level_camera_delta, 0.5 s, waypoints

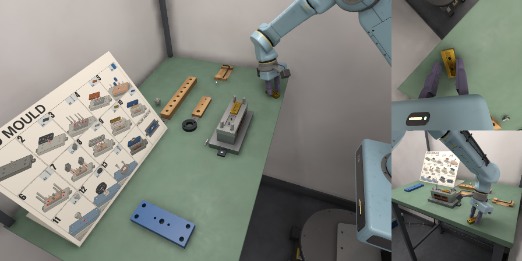R 250 548 727, 20 94 -28, -81 0 -59, 31. Camera 570, -5 71 70, 100 6 0

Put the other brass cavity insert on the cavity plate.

R500499500500500500469
